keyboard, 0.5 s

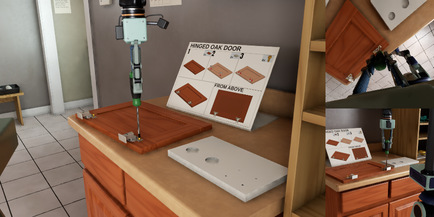R -79 186 857, 0 100 -2, 17 -2 -99, 32. Base. Camera 378, -1 29 96, 100 3 0

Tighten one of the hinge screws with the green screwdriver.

> a1 w2 e61 l1 x9
